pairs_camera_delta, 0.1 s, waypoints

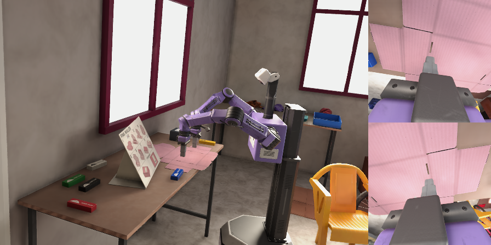R 70 157 2290, -8 97 24, 33 -20 92, 0. L -8 198 2084, -8 97 23, 33 -19 92, 0. Base. Camera 731, 9 -97 -23

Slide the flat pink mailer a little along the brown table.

R: position x=-7 y=+4 z=+0 rotation rx=-0.1 ry=-0.1 rz=+0.7 | L: position x=-2 y=+4 z=+6 rotation rx=+0.3 ry=-0.1 rz=+0.5
